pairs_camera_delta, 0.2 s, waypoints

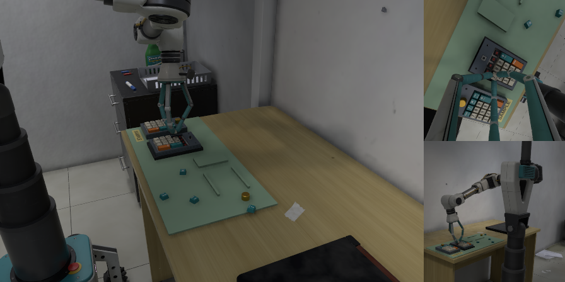R -119 -38 1088, 2 97 23, -94 9 -33, 13, tips 0 -11 199, 12 6 200, -12 6 200. Base. Camera 528, -2 -88 -47

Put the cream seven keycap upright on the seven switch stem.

position x=-1 y=+2 z=+1 rotation rx=-0.4 ry=-0.5 rz=+0.0 grip=-13 thumb thumb_x=+0 thumb_y=+3 thumb_z=-1 index index_x=-7 index_y=-3 index_z=-2 middle middle_x=+6 middle_y=-3 middle_z=-2 | base forward=+0 left=+0 turn_left=+0.0
